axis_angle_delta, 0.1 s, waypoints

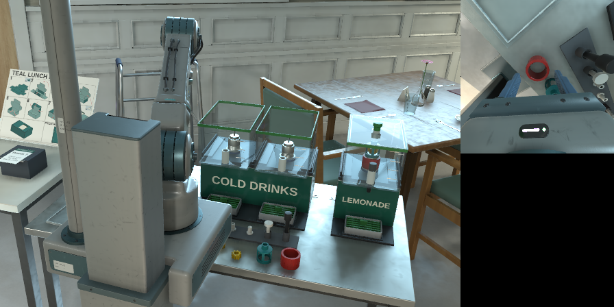R 334 97 778, 0 1 -100, 88 -47 -1, 72. Base. Camera -857 -427 1620, 87 26 -42, 30 -95 3

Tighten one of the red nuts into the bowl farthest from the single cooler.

position: -0.1 0.0 -1.0
base: 0.0 0.0 0.0
